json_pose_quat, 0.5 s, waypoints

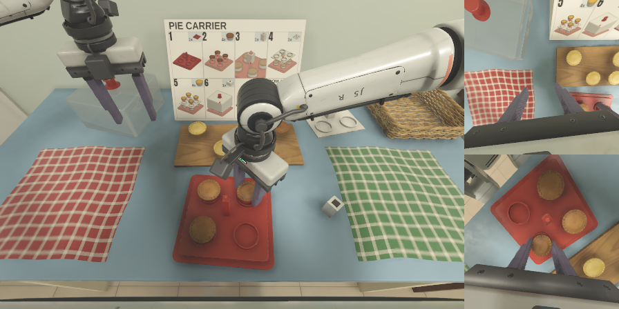R 369 -39 861, 0 0 -100, 76 65 0, 49. L 512 234 979, 1 0 -100, 14 -99 1, 70. Base. Head 0 52. Camera 145 0 1297, 62 0 -79, 0 -100 0
{"right": {"position": [0.369, -0.039, 0.861], "rotation": [0.000, -0.418, -0.908, 0.002], "gripper": 0.049}, "left": {"position": [0.512, 0.234, 0.979], "rotation": [0.002, 0.998, 0.069, 0.003], "gripper": 0.070}, "base": [0.000, 0.000, 0.000], "head": [-0.001, 0.908]}

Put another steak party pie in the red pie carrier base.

{"right": {"position": [0.369, -0.039, 0.857], "rotation": [0.000, -0.418, -0.908, 0.001], "gripper": 0.068}, "head": [-0.003, 0.908]}
